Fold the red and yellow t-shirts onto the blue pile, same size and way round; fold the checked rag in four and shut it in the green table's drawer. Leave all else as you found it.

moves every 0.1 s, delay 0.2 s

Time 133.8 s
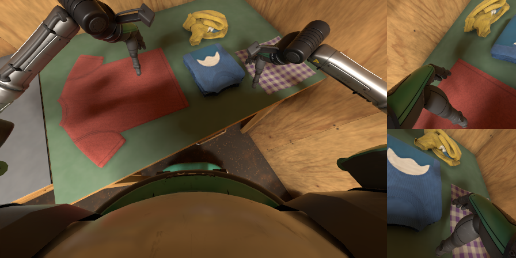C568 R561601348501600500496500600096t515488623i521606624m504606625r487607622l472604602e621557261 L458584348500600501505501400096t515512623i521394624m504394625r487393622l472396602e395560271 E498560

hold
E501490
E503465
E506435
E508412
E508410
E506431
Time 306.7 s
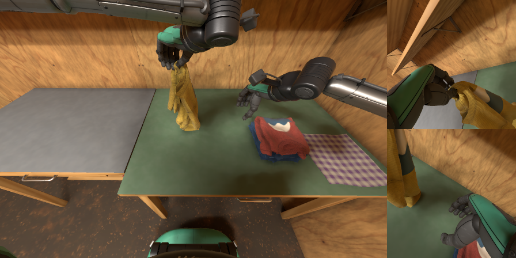C546 R548575346479597511497488599052t515513624i521580625m504581625r488581622l472582610e624541261 L491539353475590536551544426000t517451623i521437625m504448626r487448622l472446609e434500293 E500540

R490499490504509512500
R489499491504510512500
R488500492505510512500
R488500492505510512500
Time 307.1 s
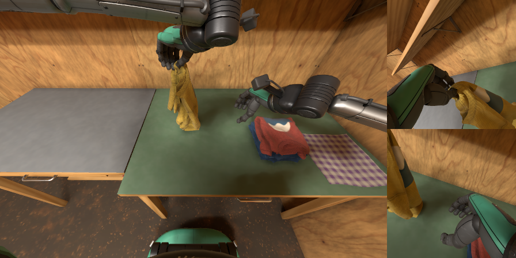C546 R543575342464591522513482598052t515513624i521580625m504581625r488581622l472582610e626542256 L491539353475590536551544426000t517451623i521437625m504448626r487448622l472446609e434500293 E500540

R488500492504509512500
R487500493504509513500
R487501494505510513500
R486501495505510512500
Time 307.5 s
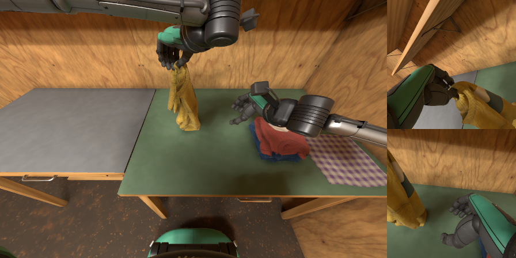C546 R538574339453582533530479593052t515513624i521580625m504581625r488581622l472582610e627544255 L491539353475590536551544426000t517451623i521437625m504448626r487448622l472446609e434500293 E500540

R486501496505510512500
R485501497505509512500e491514513
R484502498505509512500
R483502498505510512500
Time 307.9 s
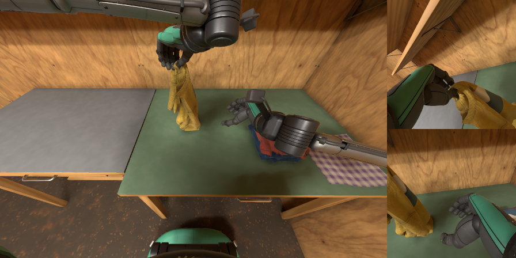C546 R532574337445570546546480586052t515513624i521580625m504581625r488581622l472582610e625549258 L491539353475590536551544426000t517451623i521437625m504448626r487448622l472446609e434500293 E500540

R482502498504510513500
R482501498504510513500
R481502498505510512500
R479502498505510512500
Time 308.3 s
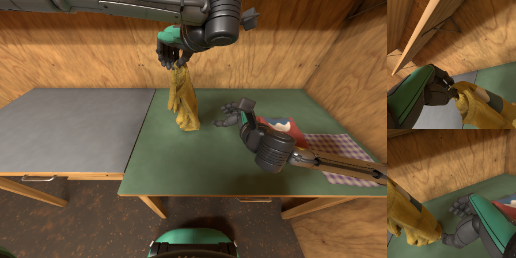C546 R525574337440556558560483578052t515513624i521580625m504581625r488581622l472582610e619557264 L491539353475590536551544426000t517451623i521437625m504448626r487448622l472446609e434500293 E500540

R478502498505509512500
R478502498505509512500e470524515
R479502498505509512500e469523513
R480501499504508511500e469525507
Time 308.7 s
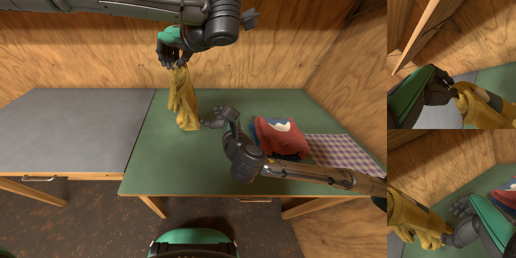C546 R517574337441541569573490568052t515513624i521580625m504581625r488581622l472583610e609569271 L491539353475590536551544426000t517451623i521437625m504448626r487448622l472446609e434500293 E500540

R484502499503507508500e473525501
R488501499502505506500e479519498 L500499500
hold
R498500500501501501500
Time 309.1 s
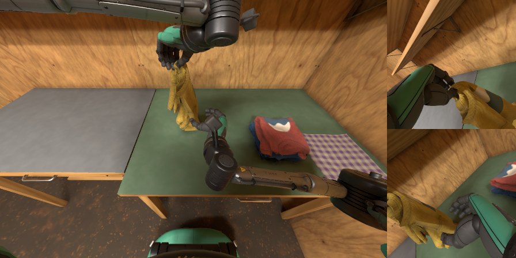C546 R509575336444528578581498559052t515513624i521580625m504581625r488581622l472583610e596579274 L491539353475590536551544426000t517451623i521437625m504448626r487448622l472446609e434500293 E500540

hold
hold
hold
hold
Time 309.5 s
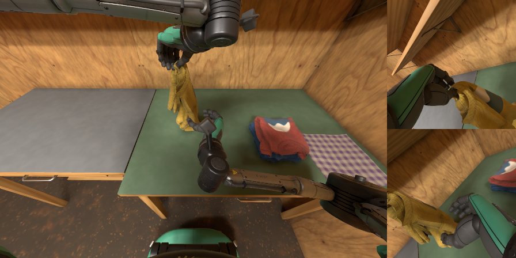C546 R507575336445525580583500556052t515513624i521580625m504581625r488581622l472583610e593582274 L491539354475590536551544426000t517451623i521437625m504448626r487448622l472446609e434500293 E500540

R496500502
R492501505e490508499
R489502508e485514496
R488503511e483516494
R488505514e483514495
